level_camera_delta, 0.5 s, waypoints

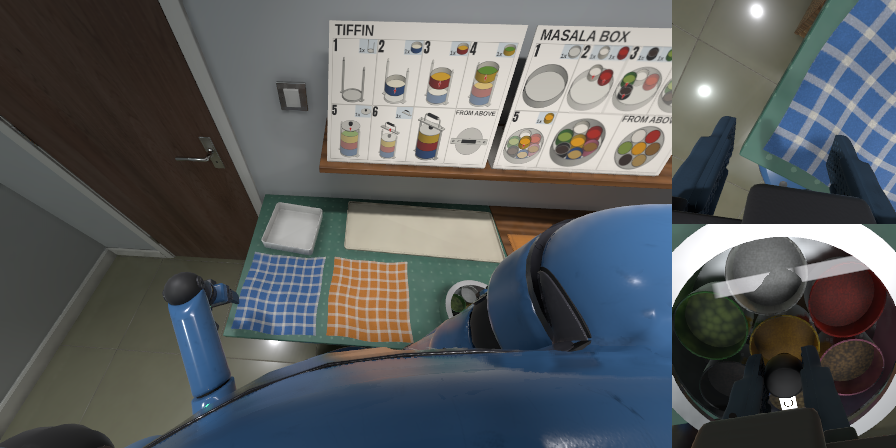R 450 767 193, 0 100 0, 100 0 -7, 27. L -348 748 211, -4 99 14, 96 0 28, 70. Base. Camera 853, 0 83 56, 100 0 0

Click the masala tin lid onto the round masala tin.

R500520500500500500487 L500500500 B500500500
